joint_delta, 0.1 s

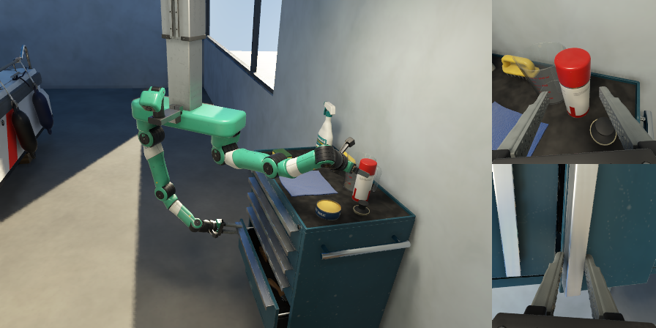R joints -88 5 53 -74 39 -32, -136 231 177, -59 77 -25, 15 -20 -97, 30. L joints 66 94 34 115 103 53, 21 764 749, -77 43 -47, 49 87 0, 75. Torso joints 59. Base. Camera 1253 784 1325, -83 -32 -45, -38 92 6

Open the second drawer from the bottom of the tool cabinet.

R607405619398582564484 L499495508499502497500
